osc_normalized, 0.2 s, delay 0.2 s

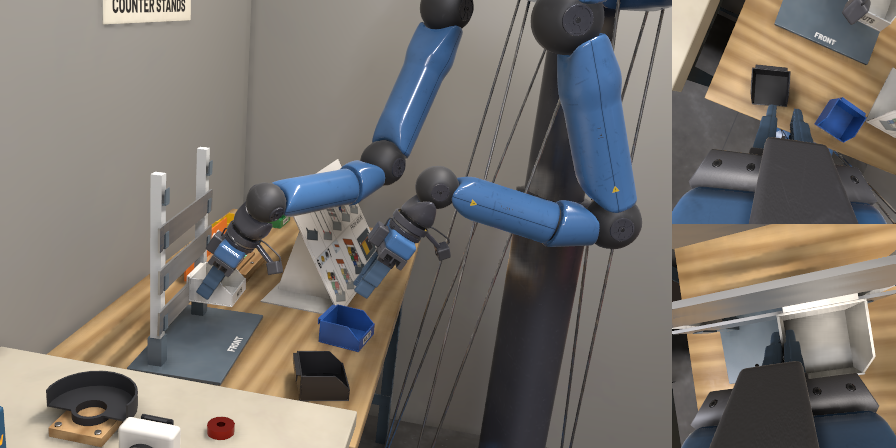R 607 -67 119, 44 -23 -87, -47 -88 0, 7. L 355 129 194, 48 -15 -87, -29 -96 0, 22. Base. Camera 825 1251 695, -32 -90 -30, -95 32 8

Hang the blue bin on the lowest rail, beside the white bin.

[-0.116, -0.144, 0.189, 0.069, -0.028, -0.090, 0.56, -0.043, -0.254, -0.223, 0.007, 0.000, -0.219, 0.33, 0.000, 0.000, 0.000]
